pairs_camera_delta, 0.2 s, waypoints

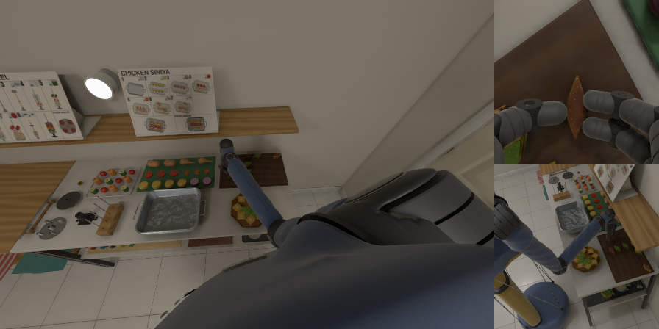R -114 57 1111, 0 62 79, -84 -43 34, 15, tips 0 -21 159, 15 16 160, -15 17 160. Base. Head -29 52. Camera 949, 0 -62 -79

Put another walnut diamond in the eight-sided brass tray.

position x=+23 y=+15 z=-15 rotation rx=-0.1 ry=-3.4 rz=-4.3 grip=-15 thumb thumb_x=+0 thumb_y=+5 thumb_z=-2 index index_x=+0 index_y=-3 index_z=-1 middle middle_x=+0 middle_y=-4 middle_z=-2 | base forward=+0 left=+0 turn_left=+0.0 | head pan=+0.1 tilt=+0.0
